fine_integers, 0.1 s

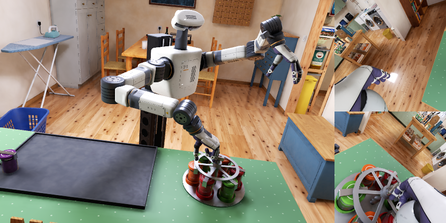R 541 -406 129, 0 0 -100, 78 62 1, 34, tips 15 12 125, 14 79 125, 6 44 74, -10 40 66, -21 39 60. L 630 -19 414, 0 0 -100, -100 0 0, 96, tips 15 12 123, 21 -106 124, 4 -106 125, -13 -107 122, -28 -104 102. Base. Camera 920 -1146 684, -57 71 -42, 75 65 9
54105,-40646,12867,13629,28279,71,3413,1484,1219,12474,1422,7905,12535,637,4358,7381,-996,4036,6589,-2138,3884,5969,62995,-1947,41401,22221,-22194,-10,9600,1508,1197,12309,2107,-10566,12423,399,-10620,12530,-1252,-10688,12155,-2813,-10440,10220,0,0,0

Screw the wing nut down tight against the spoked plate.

53262,-39136,12770,12064,29058,-17,3302,1478,1158,12471,1577,7615,12548,636,4319,7339,-1001,4038,6514,-2062,3898,5915,62916,-1926,41449,22223,-22198,1,9600,1508,1197,12309,2108,-10566,12423,399,-10620,12530,-1252,-10688,12155,-2813,-10440,10220,1,1,4
